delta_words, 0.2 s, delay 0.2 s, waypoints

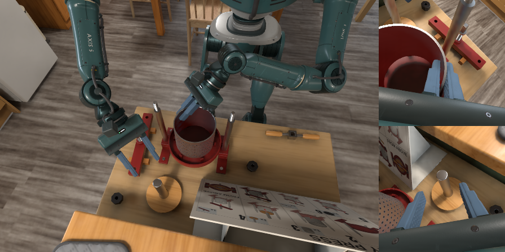R -138 524 196, 46 68 -56, -77 0 -64, 56. L -43 531 350, -64 68 -35, -48 -1 88, 8. Base. Camera 1472, -4 86 50, 100 4 0

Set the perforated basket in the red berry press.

R right 0 tipaway 0 L right 1 down 8 tipaway 0 close 8 B500500500
